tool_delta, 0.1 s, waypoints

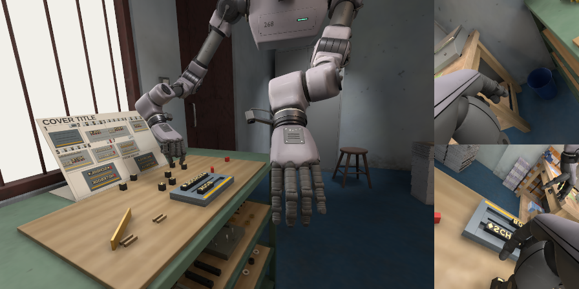R -160 201 701, -1 100 0, 77 0 -64, 16, tips 15 25 124, 22 68 126, 5 43 74, -11 40 66, -27 38 59. L 110 187 352, 0 100 0, 25 0 97, 96, tips 15 12 123, 26 -105 124, 5 -106 125, -16 -106 122, -40 -102 103. Base. Camera 292, -1 21 98, 100 5 0

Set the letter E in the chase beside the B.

R500457518499500505499t500500500i500500500m500500500r500500500l500500500 L500500500 B500500500
